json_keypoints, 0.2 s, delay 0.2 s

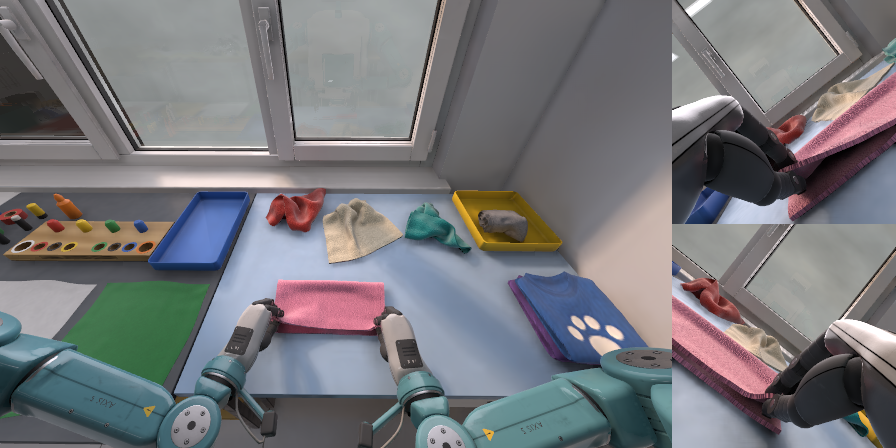R 439 -89 735, 62 12 -78, 78 1 62, 0, tips 15 38 125, 20 51 126, 4 50 126. L 457 123 736, 61 -19 -77, -77 9 -63, 0, tips 15 -38 125, 20 -50 126, 5 -48 126. Base. Head 0 43. Camera 217 0 1220, 73 0 -68, 0 -100 0
{"right": {"points": [365.2, -103.1, 828.3, 431.4, -89.3, 728.7, 447.1, -89.1, 741.1], "thumb": [15.2, 38.1, 125.4], "index": [20.3, 51.2, 125.9], "middle": [4.3, 50.1, 126.0]}, "left": {"points": [383.5, 145.0, 828.2, 449.1, 123.7, 729.5, 464.5, 121.8, 742.1], "thumb": [15.3, -37.7, 125.2], "index": [20.5, -50.5, 125.6], "middle": [5.0, -47.9, 125.8]}, "base": [0.0, 0.0, 0.000], "head": [0.001, 0.749]}

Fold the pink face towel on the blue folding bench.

{"right": {"points": [358.8, -104.5, 831.5, 420.2, -90.7, 728.2, 445.3, -90.3, 748.0], "thumb": [15.3, 30.0, 124.4], "index": [21.5, 62.4, 125.9], "middle": [4.3, 60.4, 125.0]}, "left": {"points": [377.0, 146.5, 830.7, 437.7, 125.8, 728.0, 462.8, 122.8, 748.6], "thumb": [15.4, -30.6, 124.1], "index": [21.6, -63.7, 126.6], "middle": [3.7, -62.3, 125.7]}, "base": [-0.2, 0.1, 0.000]}
